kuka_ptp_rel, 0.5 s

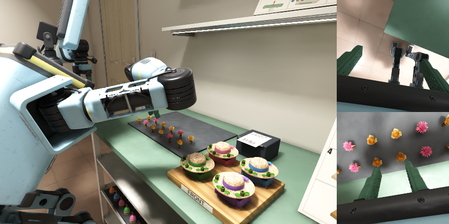R joints 144 53 -93 131 83 -91 88, 473 -217 122, 37 -7 -93, -18 -98 0, 46. L joints 145 53 -74 129 -60 106 -98, 366 215 205, 0 0 -100, 0 -100 0, 110. Torso joints 256. Base. Camera -104 -849 407, 69 65 -31, 68 -73 0

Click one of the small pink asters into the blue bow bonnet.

R: PTP_REL {A1 -3.71, A2 -19.03, A3 -2.28, A4 -13.43, A5 -1.64, A6 2.50, A7 6.31}
L: PTP_REL {A1 0.01, A2 -0.07, A3 -0.02, A4 -0.04, A5 -0.01, A6 0.01, A7 0.03}
